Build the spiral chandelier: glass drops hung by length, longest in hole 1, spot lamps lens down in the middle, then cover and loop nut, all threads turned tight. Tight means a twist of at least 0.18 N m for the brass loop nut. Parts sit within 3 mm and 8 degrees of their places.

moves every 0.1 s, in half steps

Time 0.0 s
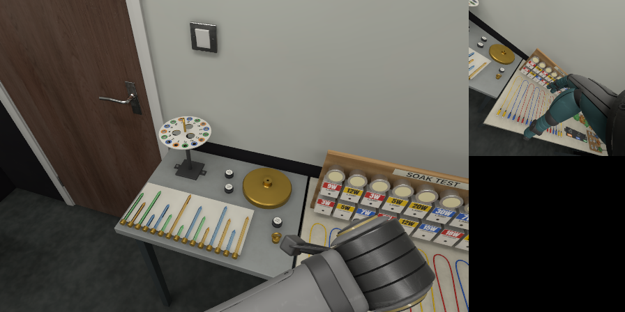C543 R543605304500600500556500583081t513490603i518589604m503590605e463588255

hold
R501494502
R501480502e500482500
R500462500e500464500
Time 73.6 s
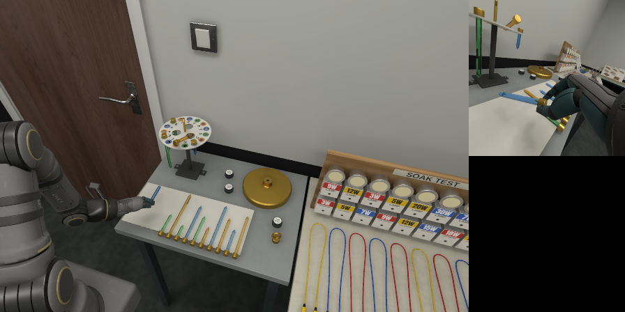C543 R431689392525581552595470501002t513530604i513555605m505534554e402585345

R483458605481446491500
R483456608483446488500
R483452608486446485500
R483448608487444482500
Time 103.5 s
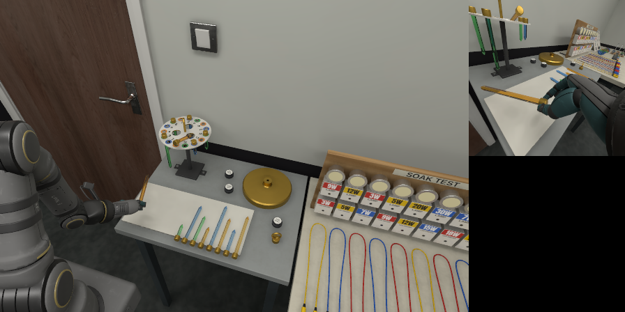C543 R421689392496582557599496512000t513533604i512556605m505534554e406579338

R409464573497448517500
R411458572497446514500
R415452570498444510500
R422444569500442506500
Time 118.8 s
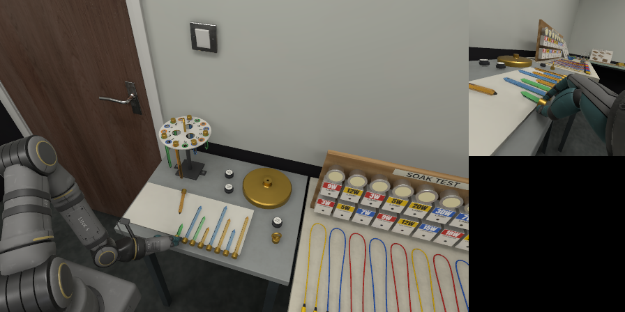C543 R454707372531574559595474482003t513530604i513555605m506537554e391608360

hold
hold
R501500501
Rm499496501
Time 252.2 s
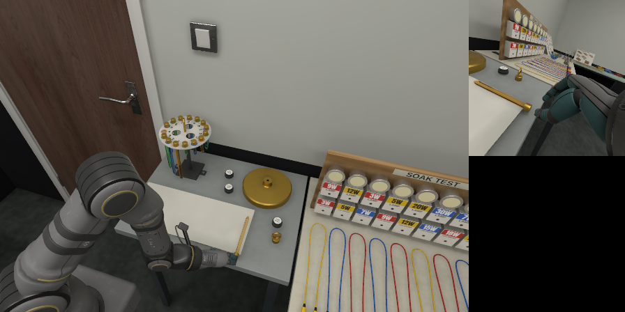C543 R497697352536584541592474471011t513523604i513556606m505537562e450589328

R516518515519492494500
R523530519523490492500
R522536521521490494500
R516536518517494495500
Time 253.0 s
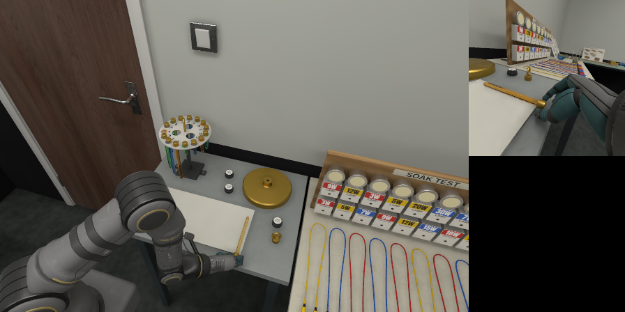C543 R502707358537574557593474473011t513523604i513556606m505537562e461603330

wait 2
Rt499499501
hold
Rt499501501i500496500
Rt499504500i500494500
Rt499505500i501494500
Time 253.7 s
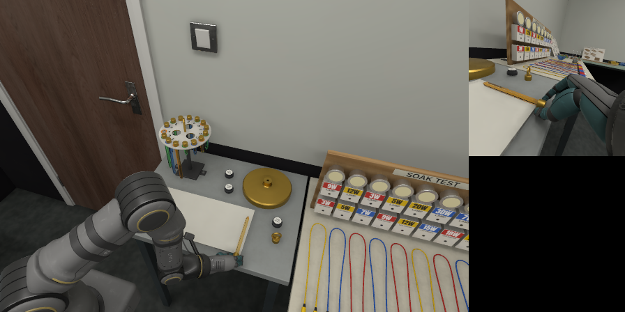C543 R502707358537574557593474473008t514525605i513554606m505537562e461603330

Rt499506500i500497500
Rt500511497i502488496
Rt501521491i504477490m500500497
Rt501525488i505473487
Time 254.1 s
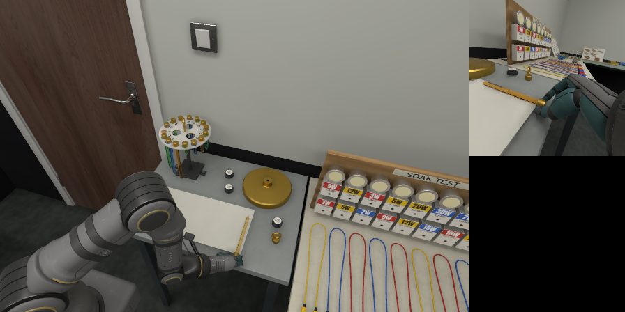C543 R502707358537574556593474473004t514527605i513551606m505537561e461603330

Rt500518493i503481492
Rt500513496i502486495m500500497
hold
Rm500500497
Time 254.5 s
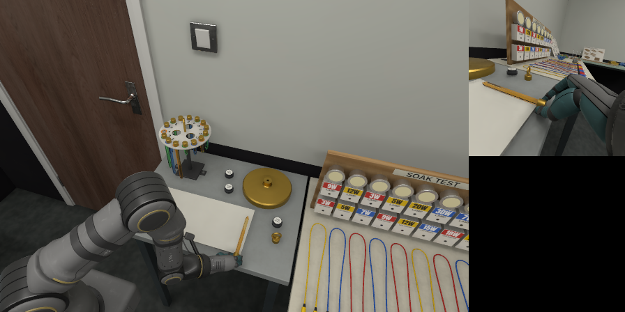C543 R502707358537574556593474473005t514527604i513551605m506537557e461603330

hold
Rm499497497
hold
hold
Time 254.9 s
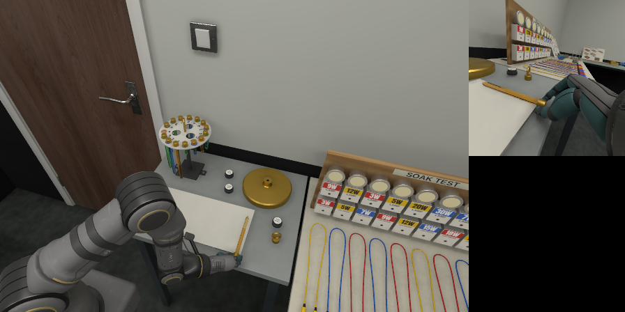C543 R502707358537574556593474473004t514527605i513551605m505535555e461603330

hold
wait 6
R499494501
R499486501
R500474500
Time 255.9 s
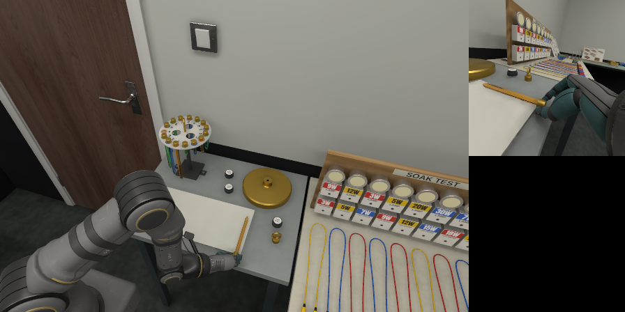C543 R502706358537574556593474473003t514527605i513551605m505534554e460602330

R501464501
R505446509499498501500
R511430520496494504500
R521422538494488508500
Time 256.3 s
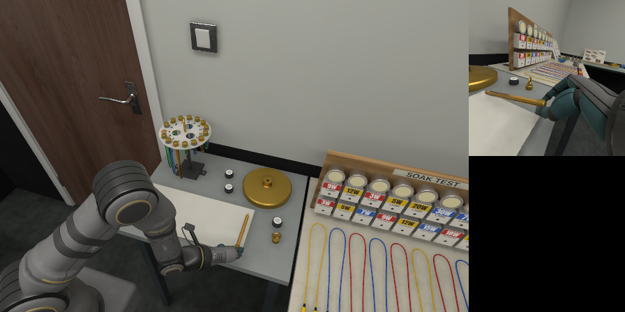C543 R503696360535575556594475475003t513527605i513551605m505534554e455594327

R528422556493482510500
R534416578491474511500
R535408593490468510500
R530398600488466508500
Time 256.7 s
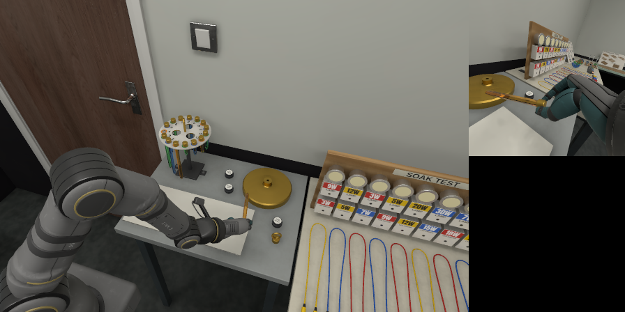C543 R508681374521580556598480492003t513527605i513551605m505534554e444583323

R521394603487466504500
R510392599489466500500
R500390600490464498500
R491388596490464495500
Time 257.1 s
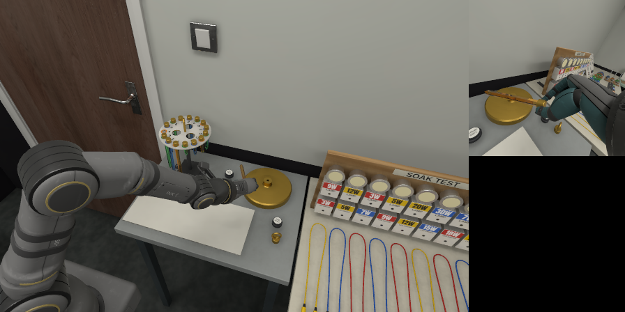C543 R510664389510584554597481511003t513527605i513551605m505534554e437578321

R481388594489464494500
R470390591488464490500
R460390589486464488500
R449392586486464485500
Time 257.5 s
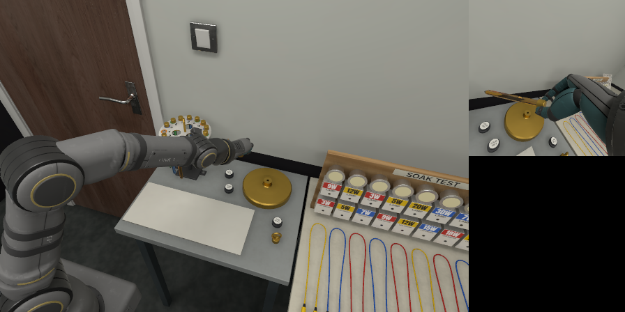C543 R504642407503588547590477537003t513527605i513551605m505534554e431576322

R443394583486464485500
R433400578485462481500
R428402575484462480500
R419408572481462477500
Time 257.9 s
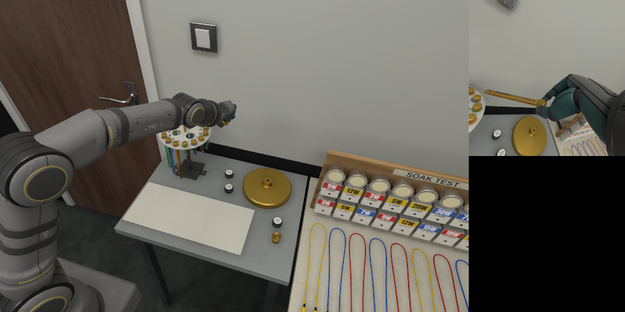C543 R492624421504592539576472559003t513527605i513551605m505534554e427575323

R414416569480464475500
R410426564478462471500
R406434560479462468500
R403444557476462465500
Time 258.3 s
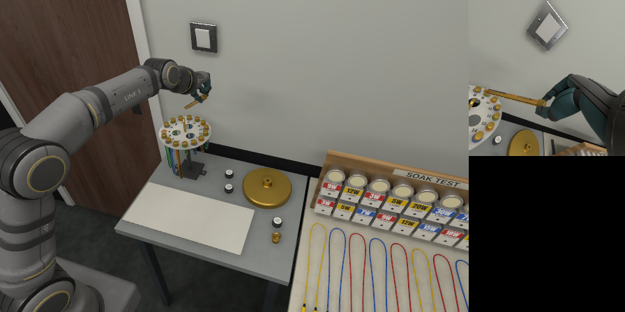C543 R476611432513595528554470579003t513527605i513551605m505534554e424575326

R402454553475464461500
R405466550472466458500
R408478545472468455500
R412490543471468454500
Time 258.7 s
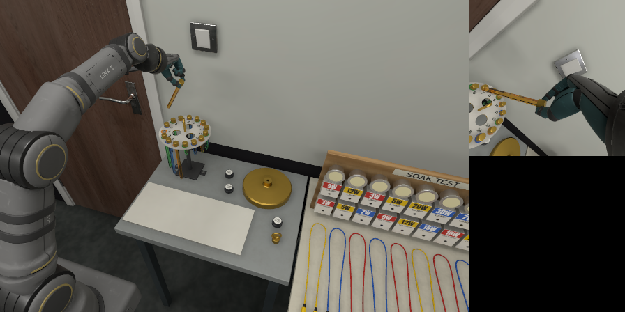C543 R461605439531594517531473591003t513527605i513551605m505534554e420577331

R415502541471470451500
R421512538469472449500
R424522535471476448500
R428538534471478448500
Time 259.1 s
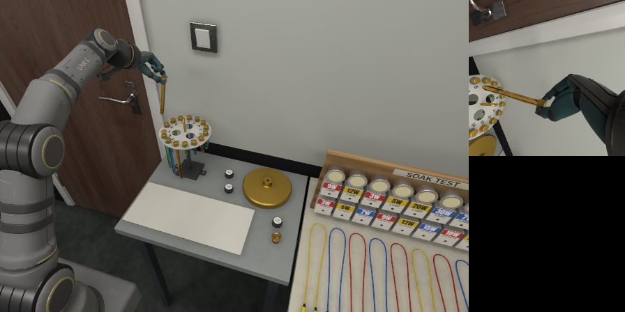C543 R445607447560580507505487599003t513527605i513551605m505534554e416580338

R434552531472480449500
R454556524479484460500
R473550514487490474500
R488534505
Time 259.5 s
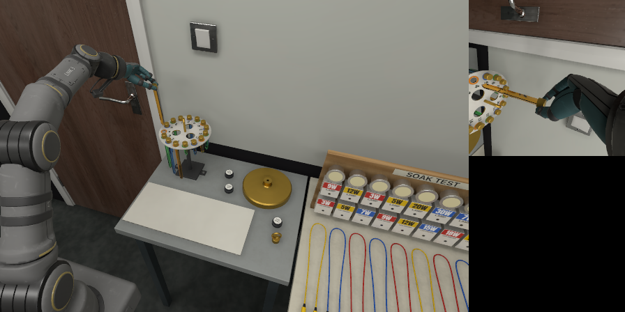C543 R438616451576565505495499600003t513527604i513551605m505534554e410583344

R499520501497498497500
hold
R503502500
hold
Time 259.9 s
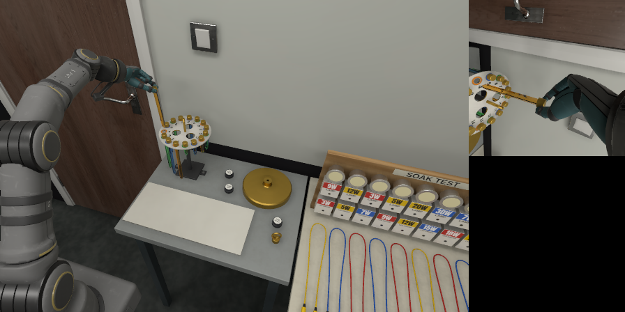C543 R437618451576564505494500600003t513527604i513551605m505534554e410584344

R501500499
hold
hold
hold
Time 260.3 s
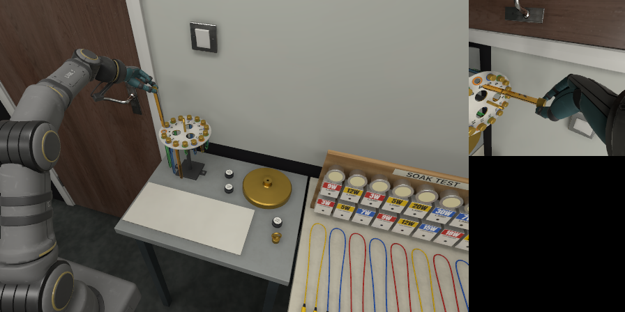C543 R437618451576565505494500600003t513527604i513551605m505534554e410584344

hold
hold
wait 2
R507504499503500503500
R510510499505500509500
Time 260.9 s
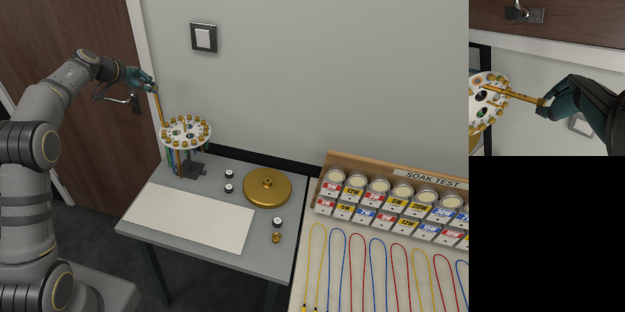C543 R438618451576565505494499600003t513527604i513551605m505534554e410584344

R510516499
R504522499503500506500
R501530499
R501538499
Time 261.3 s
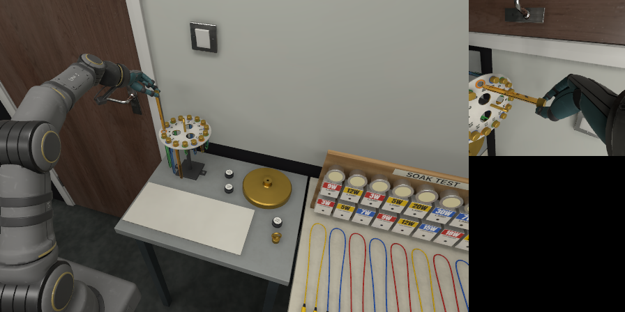C543 R438622451574568506494497600003t513527604i513551605m505534554e410583344

R503550500
R503562500
R503578500
R501590499
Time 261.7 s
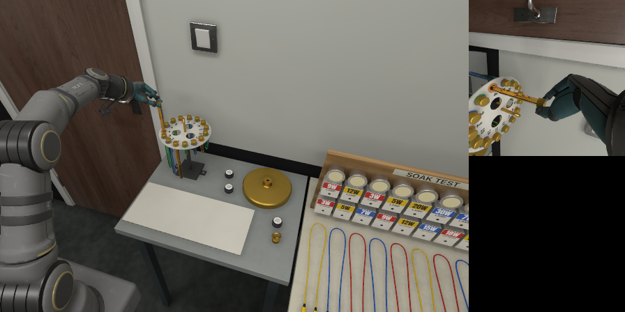C543 R439632451574567506494497600003t513527604i513551605m505534554e410584345

R500600500
R501600499
R501588499
R501572499
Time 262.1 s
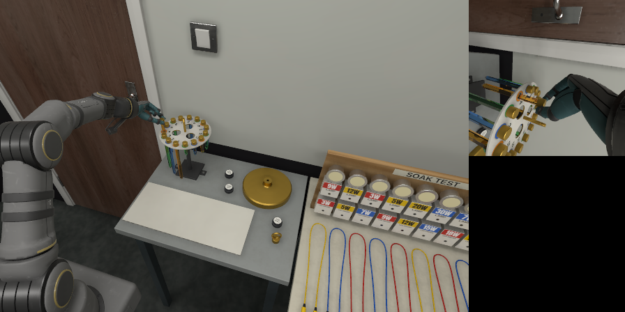C543 R439650451574567506494497600003t513527604i513551605m505534554e407588349

R500550500
R501534499
R501518499
R501510499
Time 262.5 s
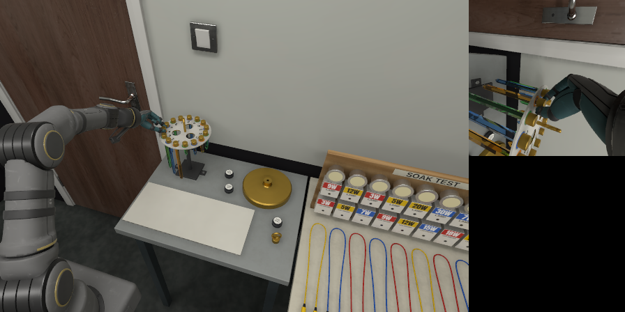C543 R439657451574568506494497600003t513527604i513551605m505534554e406590351

hold
hold
hold
Rt501510497i502490497
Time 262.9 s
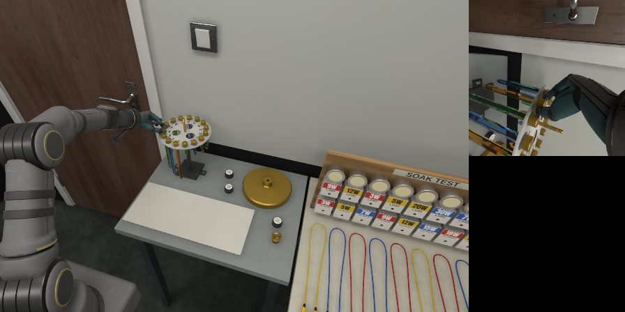C543 R438658451574568506494497600003t513527604i513551605m505534554e406590351

Rt500503499i500496499
Rt500499500i500501500
Rt500499500i500501500
Rt500498500i500502500
